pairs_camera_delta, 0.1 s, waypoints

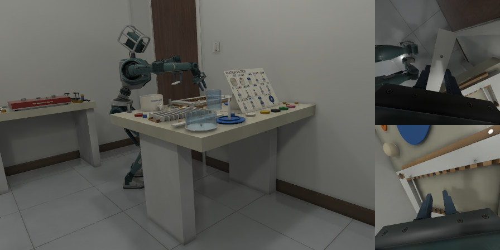R 133 -297 2124, 44 76 48, -67 64 -39, 26. L -88 -422 2516, 6 97 22, 99 -3 -13, 35. Base. Camera 1055, -6 -97 -22

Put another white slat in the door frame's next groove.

R: position x=-8 y=+8 z=-31 rotation rx=-1.8 ry=-0.2 rz=+2.1 | L: position x=+0 y=+0 z=+0 rotation rx=+0.4 ry=-0.3 rz=+0.2 grip=-35 | base forward=+1 left=+0 turn_left=+0.0
